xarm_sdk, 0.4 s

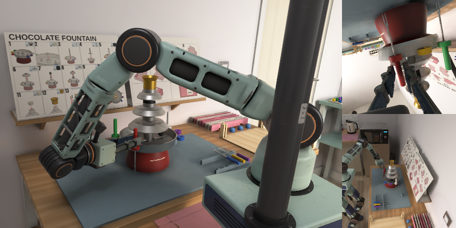R 443 229 994, 50 -86 -11, 87 50 0, 22. Base. Camera -390 497 1358, 86 -42 -29, -42 -90 5
arm.set_servo_cartesian([442.5, 229.0, 994.2, -179.5, 83.8, 120.6])
arm.set_gripper_position(134)
base.move(0.0, 0.0, 0.0)

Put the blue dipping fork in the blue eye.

arm.set_servo_cartesian([433.5, 242.7, 995.4, -179.7, 83.7, 120.4])
arm.set_gripper_position(103)
